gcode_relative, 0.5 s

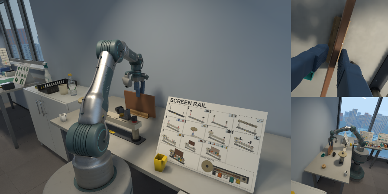R 540 408 158, 0 0 -100, -97 -24 0, 24. Base. Camera -145 -645 588, 54 77 -34, 80 -59 -7

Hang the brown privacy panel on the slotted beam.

G91 G1 X2.7 Y0.4 Z-7.5
